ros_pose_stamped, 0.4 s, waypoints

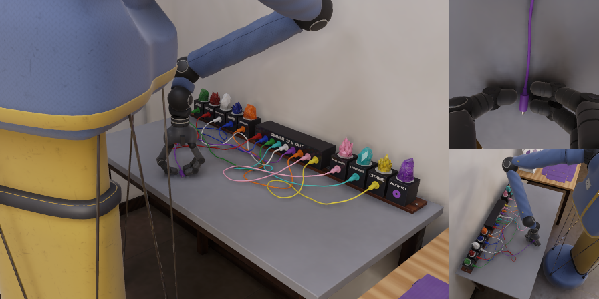R 446 -52 5, 1 1 -100, 57 -82 0, 18, tips 0 -21 159, 15 19 160, -15 20 160. Base. Camera -836 -650 723, 86 30 -41, 34 -94 2
pose: {position: {x: 0.4455, y: -0.0525, z: 0.0054}, orientation: {x: -0.955, y: -0.296, z: -0.006, w: 0.003}}
gripper: {position: 0.0181}
thumb: {thumb_x: 0.0000, thumb_y: -0.0213, thumb_z: 0.1588}
index: {index_x: 0.0152, index_y: 0.0188, index_z: 0.1598}
middle: {middle_x: -0.0152, middle_y: 0.0198, middle_z: 0.1605}
base: {forward: 0.0000, left: 0.0000, turn_left: 0.000}

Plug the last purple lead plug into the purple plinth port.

pose: {position: {x: 0.4450, y: -0.0532, z: 0.0019}, orientation: {x: -0.955, y: -0.297, z: -0.002, w: 0.000}}
gripper: {position: 0.0122}
thumb: {thumb_x: 0.0000, thumb_y: -0.0173, thumb_z: 0.1588}
index: {index_x: 0.0152, index_y: 0.0148, index_z: 0.1598}
middle: {middle_x: -0.0152, middle_y: 0.0148, middle_z: 0.1605}
